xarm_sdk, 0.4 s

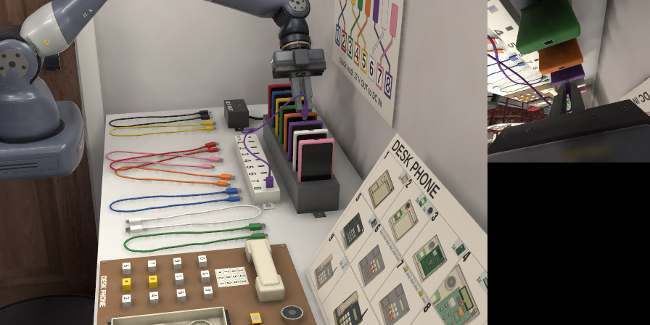R 664 -145 983, 0 -64 -77, 100 -1 0, 11. Base. Camera 312 -1496 1535, 14 88 -44, 99 -17 -1
arm.set_servo_cartesian([663.9, -145.3, 982.9, 179.8, 39.6, 89.3])
arm.set_gripper_position(88)
base.move(0.0, 0.0, 0.0)

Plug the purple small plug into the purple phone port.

arm.set_servo_cartesian([663.0, -144.9, 972.9, 179.7, 39.6, 89.3])
arm.set_gripper_position(0)
base.move(0.1, 0.0, 0.0)
